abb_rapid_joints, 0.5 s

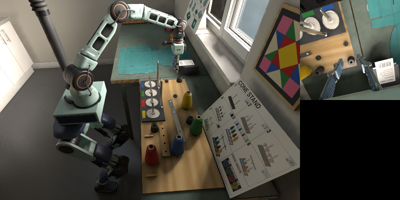R joints -43 45 -27 72 21 69 15, 561 274 119, -2 0 -100, 0 100 0, 54. Torso joints 276. Base. Camera 352 -696 727, 2 74 -67, 100 -6 -3
MoveAbsJ [-42.6,45.3,-26.9,71.6,20.5,68.7,15.1], vmax, fine, tool0;
g_MoveTo 53.6;
Set_torso [276.5];
Set_base [0.0,0.0,0.0];

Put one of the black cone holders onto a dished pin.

MoveAbsJ [-38.5,50.6,-25.9,63.2,21.3,71.0,14.1], vmax, fine, tool0;
Set_base [-0.1,0.1,0.0];
